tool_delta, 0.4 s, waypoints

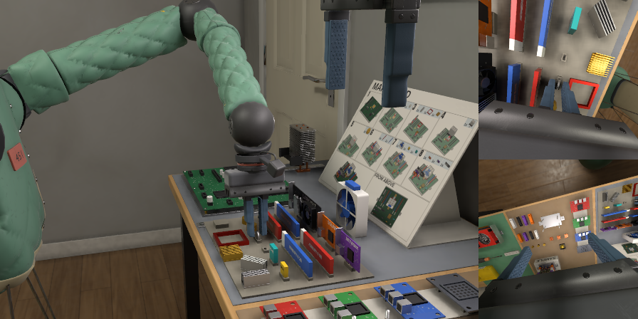R 122 72 513, 0 100 0, -26 0 97, 110. L 27 412 928, 4 99 -14, -97 0 -26, 14. Base. Camera 435, -1 28 96, 100 2 0

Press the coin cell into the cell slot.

R500500500 L500500500501500500486 B500500500
